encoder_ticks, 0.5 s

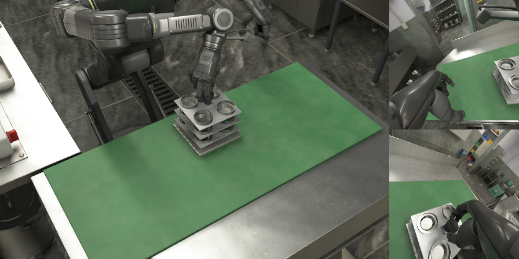R joints 117 0 -100 81 -93 110 -49, 488 15 176, 0 1 -100, 55 -83 0, 28, tips 13 25 124, 24 68 125, 6 68 125, -10 42 57, -22 41 51. L joints 114 69 -78 134 79 -92 86, 399 246 223, 7 -19 -98, -94 -34 0, 44, tips 15 -6 124, 15 -87 125, 6 -43 74, -10 -40 66, -21 -39 59. Torso joints 246. Base. Camera 1326 -574 1079, -58 38 -72, 54 84 1
3379,2046,914,2972,984,3296,1494,28,13,25,124,24,68,125,6,68,125,-10,42,57,-22,41,51,3342,2835,1156,3568,2947,997,3031,44,15,-6,124,15,-87,125,6,-43,74,-10,-40,66,-21,-39,59,246,0,0,2048

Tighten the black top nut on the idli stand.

3421,2090,877,3063,965,3184,1378,34,13,22,124,24,72,125,6,70,126,-10,42,57,-21,41,52,3340,2834,1155,3569,2946,997,3033,44,15,-6,124,15,-87,125,6,-43,74,-10,-40,65,-21,-39,59,247,0,0,2048
